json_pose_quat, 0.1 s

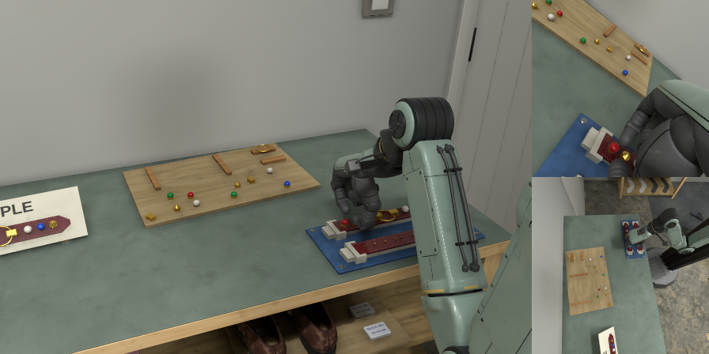R 479 -173 894, 0 0 -100, 94 -33 0, 8, tips 22 37 129, 23 76 132, 7 52 90, -13 48 79. Base. Camera -9 431 1393, 68 -56 -48, -64 -77 -1
{"arm": {"position": [0.479, -0.173, 0.894], "rotation": [0.000, 0.815, 0.579, 0.001], "gripper": 0.008, "thumb": [0.022, 0.037, 0.129], "index": [0.023, 0.076, 0.132], "middle": [0.007, 0.052, 0.090], "ring": [-0.013, 0.048, 0.079]}, "base": [0.000, 0.000, 0.000]}

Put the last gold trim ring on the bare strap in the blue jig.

{"arm": {"position": [0.483, -0.173, 0.902], "rotation": [0.000, 0.820, 0.572, 0.001], "index": [0.023, 0.075, 0.131], "ring": [-0.013, 0.048, 0.080]}}
